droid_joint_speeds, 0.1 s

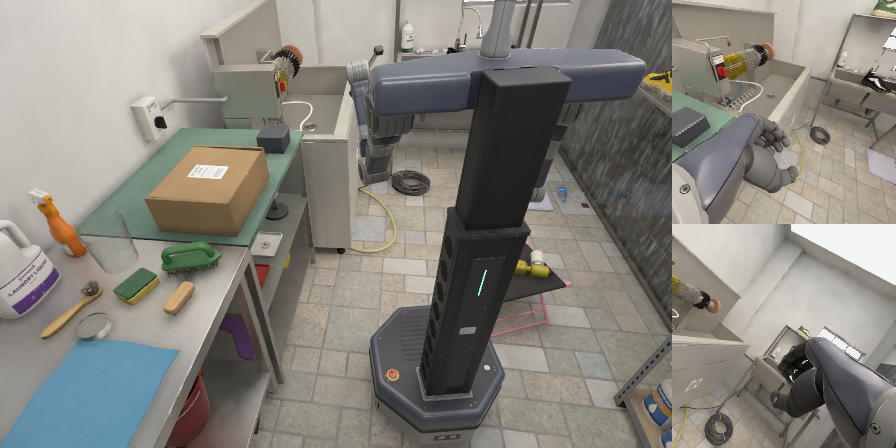R joints 26 16 -12 119 32 -56 -19, 553 -220 1098, 70 14 -70, 68 14 72, 32, tips 15 23 124, 21 70 126, 4 70 125, -12 71 121, -27 73 109. L joints 6 36 4 113 16 -98 44, 548 183 1100, 33 -59 -74, -87 -49 0, 31, tips 15 -24 124, 21 -70 125, 4 -69 125, -12 -69 122, -28 -72 109. Torso joints 609. Base. Camera -791 373 1616, 77 -1 -64, -6 -100 -5

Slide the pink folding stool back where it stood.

[0.00, 0.00, 0.00, 0.00, -0.01, 0.00, 0.01, 0.66, 0.000, 0.000, 0.000, 0.000, 0.000, 0.000, 0.000, 0.000, 0.000, 0.000, 0.000, 0.000, 0.000, 0.000, 0.000, 0.00, 0.00, 0.00, 0.00, 0.00, 0.00, 0.00, 0.68, 0.000, 0.000, 0.000, 0.000, 0.000, 0.000, 0.000, 0.000, 0.000, 0.000, 0.000, 0.000, 0.000, 0.000, 0.000, 0.000, -0.095, -0.005, -0.54]
